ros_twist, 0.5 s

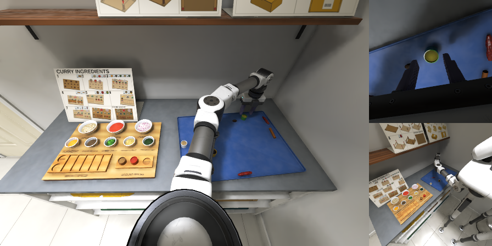R 820 -364 59, -1 1 -100, 1 -100 -1, 48. Base. Head 0 48. Camera 249 0 598, 67 0 -74, 0 -100 0

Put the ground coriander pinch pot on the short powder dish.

twist: {linear: {x: 0.001, y: -0.003, z: -0.059}, angular: {x: -0.02, y: -0.01, z: 0.00}}
gripper: {position: 0.048}
cmd_vel: {linear: {x: 0.000, y: 0.000}, angular: {z: 0.000}}
head: {pan: 0.00, tilt: 0.00}
